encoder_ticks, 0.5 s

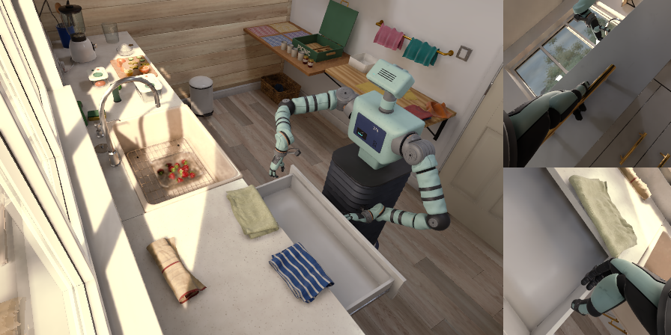R joints 75 43 -60 90 103 -105 83, 515 -111 953, -42 -7 -91, 90 14 -42, 28, tips 13 19 105, 18 59 105, 3 60 105. L joints 9 53 -79 112 -57 -82 142, 309 190 760, 71 -12 -70, -69 12 -72, 0, tips 53 -81 67, 19 -65 86, 4 -60 88. Torso joints 265. Base. Camera 1273 835 2063, -39 -63 -67, -87 49 6
2896,2539,1360,3076,3217,857,2997,28,13,19,105,18,59,105,3,60,105,2150,2656,1147,3326,1395,1118,3669,0,53,-81,67,19,-65,86,4,-60,88,265,0,0,2048

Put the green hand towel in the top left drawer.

2896,2538,1360,3075,3217,857,2996,28,13,19,105,18,59,105,3,60,105,2150,2652,1152,3314,1375,1111,3689,0,54,-80,67,19,-68,88,4,-70,92,265,0,0,2048
